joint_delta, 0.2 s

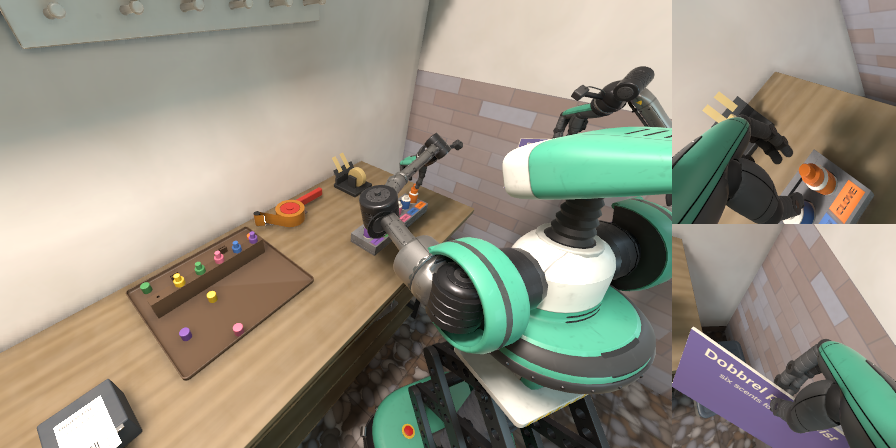R joints 130 87 -73 117 -95 106 -136, 395 -395 342, 0 0 -100, 94 -33 0, 0, tips 16 39 124, 24 53 126, 7 52 125, -10 43 56, -22 42 51. L joints 95 6 -78 71 48 -82 67, 633 -70 135, 2 -5 -100, -100 -6 -2, 41, tips 14 -18 124, 24 -75 126, 6 -75 125, -10 -41 61, -22 -40 55. Torso joints 213. Base. Camera -177 538 717, 72 -27 -63, -34 -94 2

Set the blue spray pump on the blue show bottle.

R500499500500500500500500t501518493i497490496m499490495r500499500l500500500 L503583522585513461500501t500501500i500499500m500499500r500500502l501500502 B500500500
